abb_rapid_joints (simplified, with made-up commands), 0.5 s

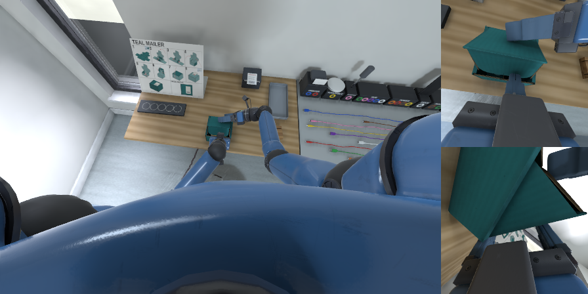R joints 9 18 55 69 -78 124, 570 -85 881, 24 88 -40, -58 46 67, 86. L joints -45 -4 96 -23 -57 37, 457 -59 876, 64 -17 -75, -26 -97 0, 0. Torso joints 767. Base. Camera 86 -7 1667, 37 -5 -93, -12 -99 0
T_ROB_R: MoveAbsJ [8.6,18.2,55.1,68.6,-77.7,124.4], v10, fine, tool0;
T_ROB_R: g_MoveTo 86.1;
T_ROB_L: MoveAbsJ [-45.2,-3.7,96.2,-23.3,-57.2,37.0], v10, fine, tool0;
T_ROB_L: g_MoveTo 0.0;
Set_torso [766.6];
Set_base [0.0,0.0,0.0];

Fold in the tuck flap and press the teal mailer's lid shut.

T_ROB_R: MoveAbsJ [8.1,17.4,55.7,68.5,-77.0,115.3], v20, fine, tool0;
T_ROB_R: g_MoveTo 83.0;
T_ROB_L: MoveAbsJ [-48.0,-10.2,105.1,-24.4,-60.5,38.7], v100, fine, tool0;
T_ROB_L: g_MoveTo 5.0;
Set_base [0.1,0.0,0.0];
